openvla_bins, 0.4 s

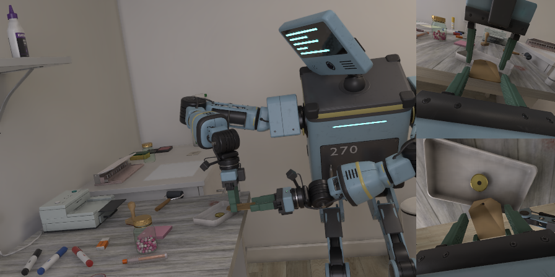R 87 211 1449, 15 98 16, 16 -18 97, 71. L 149 210 1439, -96 18 20, 16 -18 97, 60. Camera 494, -14 -98 -16

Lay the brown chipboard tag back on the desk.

128 128 128 128 128 128 152 128 128 128 128 128 128 117
